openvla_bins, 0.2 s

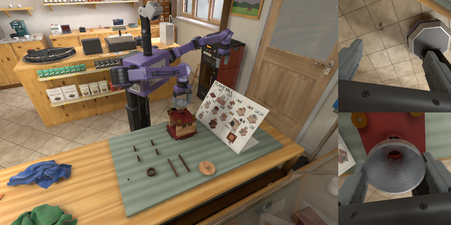R 78 -58 1066, 1 81 59, -91 25 -34, 83. L 407 -371 1336, 1 81 59, -77 38 -51, 94. Base. Camera 816, -1 -81 -59

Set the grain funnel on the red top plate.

128 130 130 128 128 128 198 128 128 128 128 128 128 255 128 128 128
